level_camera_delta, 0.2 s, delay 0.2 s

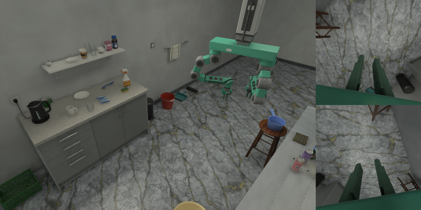R 1055 1261 1895, -1 100 1, 49 1 -87, 30. L 776 1272 1877, 0 100 0, -99 0 11, 22. Base. Camera 1411, 0 58 81, 100 1 0

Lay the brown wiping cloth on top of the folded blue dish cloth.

R566502421499523499500 L500500500500500500500 B500500500
